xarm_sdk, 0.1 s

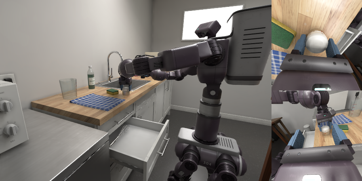R 629 -48 452, 0 99 11, 100 0 0, 86. L 669 148 348, 5 -22 -98, -99 -15 -1, 61. Camera 110 1136 643, 41 -87 -26, -90 -43 1
right.set_servo_cartesian([629.4, -47.7, 451.5, 2.0, -83.6, -91.9])
right.set_gripper_position(776)
left.set_servo_cartesian([669.0, 147.8, 348.4, -179.3, -12.8, -81.3])
left.set_gripper_position(551)

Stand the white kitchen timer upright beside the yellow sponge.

right.set_servo_cartesian([629.4, -47.7, 451.7, 2.1, -83.6, -91.9])
left.set_servo_cartesian([668.3, 148.5, 343.4, -179.3, -12.8, -81.3])
left.set_gripper_position(493)
